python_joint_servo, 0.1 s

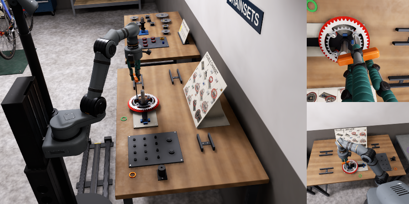R joints -22 -34 25 73 -30 99 160, 424 380 192, 0 1 -100, -71 71 0, 27. Torso joints 719. Base. Camera 455 -1169 1070, 3 82 -57, 100 -8 -5
arm.servo_j([-0.380, -0.592, 0.432, 1.267, -0.526, 1.729, 2.799])
arm.gripper.move(0.027)
torso.move(0.719)
base.move(0.000, 0.000, 0.000)

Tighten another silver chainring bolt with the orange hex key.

arm.servo_j([-0.390, -0.582, 0.432, 1.246, -0.541, 1.760, 2.778])
arm.gripper.move(0.000)
